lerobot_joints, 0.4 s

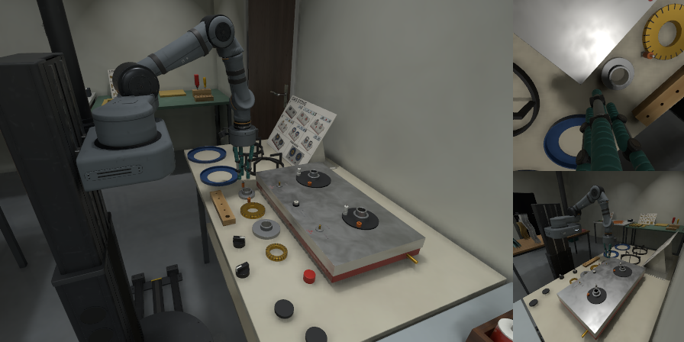R joints -77 65 56 111 -4 15 15, 434 226 65, 0 0 -100, -10 -99 0, 25. Torso joints 872. Base. Camera 109 -728 588, 33 83 -45, 93 -37 1
{"j1.pos": -76.9, "j2.pos": 64.6, "j3.pos": 56.2, "j4.pos": 110.7, "j5.pos": -4.3, "j6.pos": 15.1, "j7.pos": 14.9, "grip.pos": 19, "t1.pos": 872.3, "forward.pos": 0.0, "left.pos": 0.0, "turn_left.pos": 0.0}

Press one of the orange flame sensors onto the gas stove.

{"j1.pos": -77.0, "j2.pos": 64.5, "j3.pos": 56.8, "j4.pos": 110.4, "j5.pos": -4.3, "j6.pos": 14.7, "j7.pos": 15.2, "grip.pos": 19, "t1.pos": 872.3, "forward.pos": -0.1, "left.pos": 0.0, "turn_left.pos": 0.0}
